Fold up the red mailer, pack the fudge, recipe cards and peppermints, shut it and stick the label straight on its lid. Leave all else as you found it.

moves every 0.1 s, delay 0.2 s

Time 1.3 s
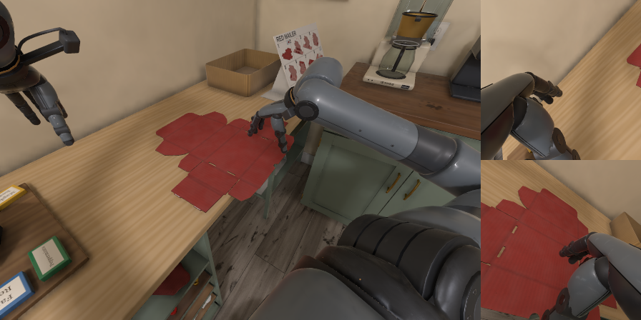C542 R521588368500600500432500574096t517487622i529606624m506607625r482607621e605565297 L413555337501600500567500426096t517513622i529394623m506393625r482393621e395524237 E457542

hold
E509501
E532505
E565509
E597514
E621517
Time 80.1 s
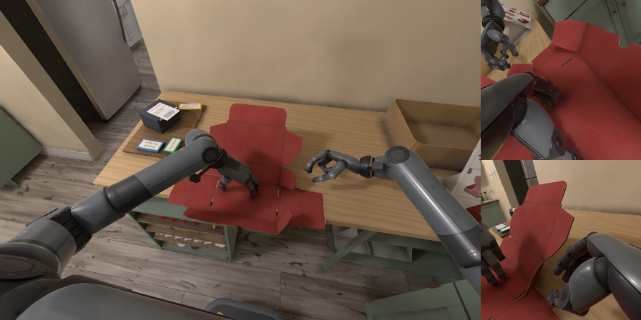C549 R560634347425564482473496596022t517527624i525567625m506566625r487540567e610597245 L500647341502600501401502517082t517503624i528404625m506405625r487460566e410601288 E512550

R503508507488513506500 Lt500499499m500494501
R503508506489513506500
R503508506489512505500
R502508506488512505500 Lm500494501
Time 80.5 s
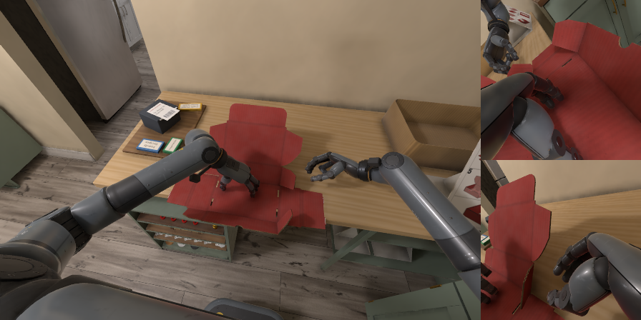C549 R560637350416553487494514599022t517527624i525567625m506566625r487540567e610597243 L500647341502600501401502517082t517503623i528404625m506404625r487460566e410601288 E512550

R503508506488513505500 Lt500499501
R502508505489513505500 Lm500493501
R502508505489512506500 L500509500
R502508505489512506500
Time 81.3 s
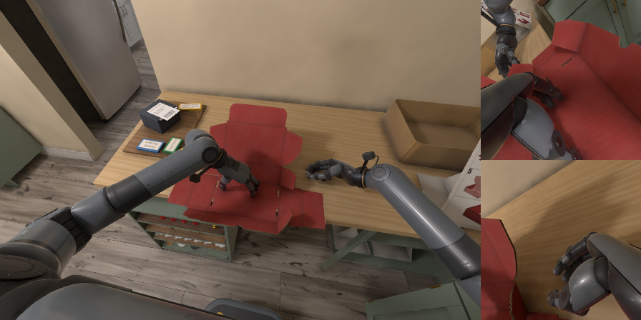C549 R561641354408540500518540590022t517527624i525567625m506566625r487540567e610597242 L500647341502600501401502517082t517503624i528404625m506405625r487460566e410601288 E512550

Lm500491500
hold
R501501502 Lm500491501
R502502502
R501502502 Lm500490501
hold
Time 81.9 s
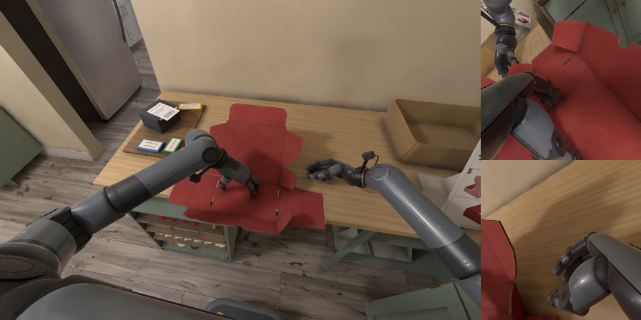C549 R562641354408540500518540590022t517527624i525567625m506566625r487540567e610597242 L500647341501600501401501517082t517503624i528404625m506404624r487460566e411601288 E512550

L499509500
hold
R496501502t500501500i500499500m500499500
R483502502 Lt500501500m500490500
R474502501t500498500i500501500m500501500
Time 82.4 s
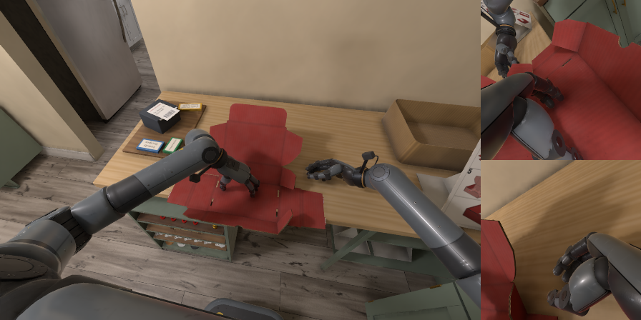C549 R560641354408540500518540590022t517528624i525566625m506566625r487540567e610597243 L500647341502600501401501517082t517503624i528404625m506404624r487460566e410601288 E512550

R478502501e499501503
R485501501t500496500i500504500m500504500 Lm500491501
R489500501t500497500 L499509500
R489499501t500497500i500503500m500503500
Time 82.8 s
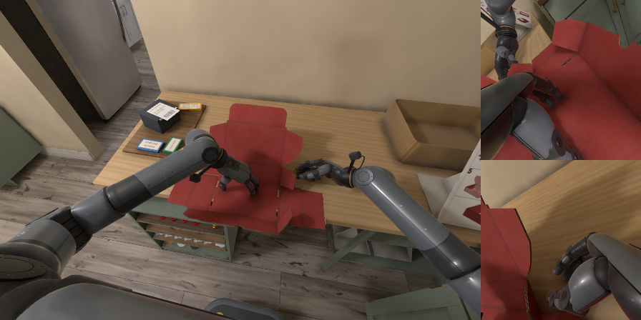C549 R551641354408540500518540590026t517525624i525569625m506568625r487540567e609598244 L500647341501600501401501516083t517503624i528404625m506402624r487460566e410601288 E512550

R490499501t500496500i500504500m500504500
R492500500 Lt500501500m500492500
R493500498t500495500i500505500m500505500 Lm500493500
R492499498t500497500i500502500m500502500
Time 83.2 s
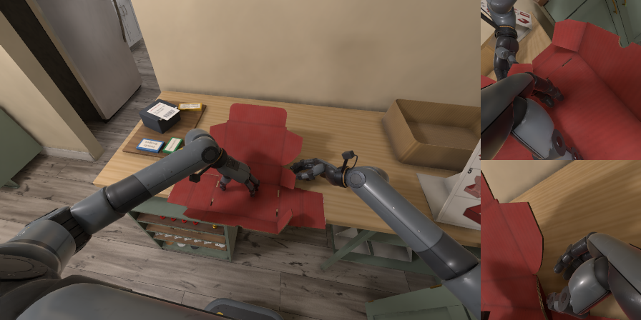C549 R547641354408540500518540590033t517522624i526572625m506572625r487540567e608599244 L500647341502600501401502516083t517503624i528404625m506402625r487460566e410601288 E512550

R490499498t500494500i500504500m500504500
R487500498501500500500i500502500 Lm500493501
R484501498502500501500t500495500
R483502497503501502500t500500499i500498500m500498500 Lm500494501
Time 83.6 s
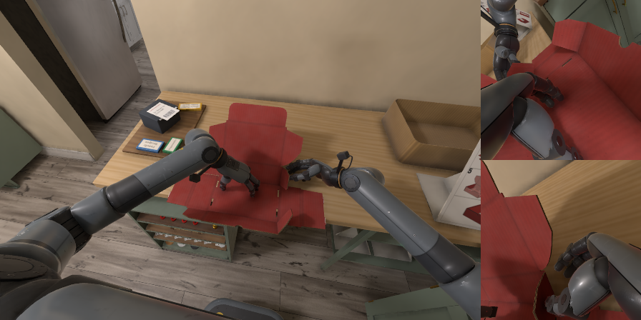C549 R541640352408540501518539590043t517517624i526576625m506577625r487540567e607600243 L500647341502600501401501516083t517503624i528404625m506402625r487460566e410601288 E512550

R482503497503502504500t500502500
R485504497504502504500t500505500i500495500m500495500
R489503499505501502500
R492503500504500500500t500504500i500499500m500495500 Lm500494501
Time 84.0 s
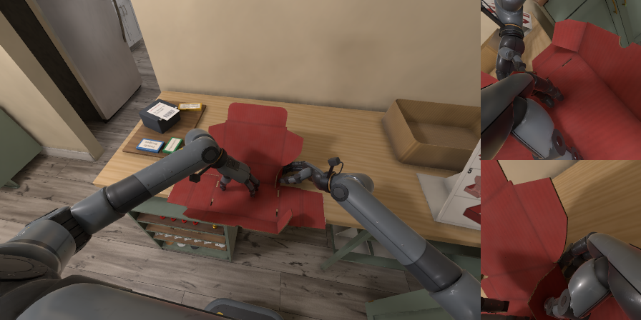C549 R535640351407536505518535592039t517518623i526575625m506574625r487540567e604604240 L500647341502600501401502516083t517503624i528404625m506402625r487460566e410601288 E512550

R493504500504500499500t500504500i500501500
R494504500504500499500t500499500i500499500m500499500 Lm500495500
R495503500504500500500t500503500i500496500m500498499r500500499
R496503501504500500500t501504499i500495499r500500497
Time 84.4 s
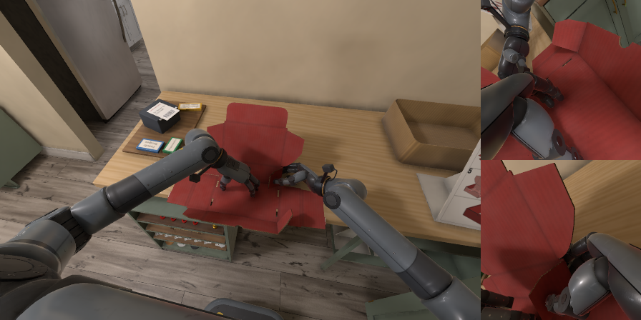C549 R531641350407536507518528594033t517521623i526573625m506570625r487540567e602606239 L500647341502600501401502516083t517503624i528404625m506402625r487460566e410601288 E512550

R496503501504500499500t501507499i500494499m500496499 Lm500495501
R497503501504501499500t501506499r500500497
R498502502503501499500t500505499r500500497
R498502502503500499500t500504499i500496499m500498499r500500497 Lt500500499m500496501
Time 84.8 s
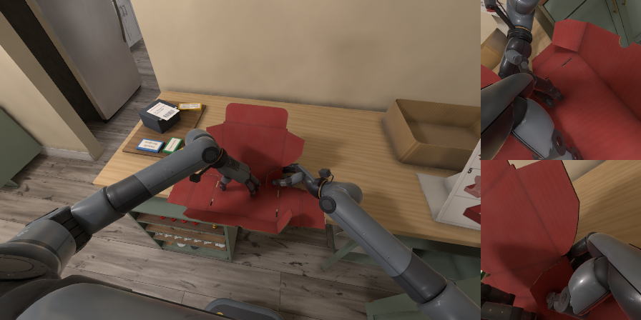C549 R530642350408537510519522596025t518526623i526569624m506566624r487540564e600608238 L500647341502600501401501516084t517503624i528404625m506402624r487460566e410601288 E512550

R499502501504500500500t499504500i500496500m500498500r500500497
R499501501504500500500i500496500r500500497
R499501501504500499500t500504500i500496500m500498500
R500501501503500499500t500505499i500495499m500497499r500501497
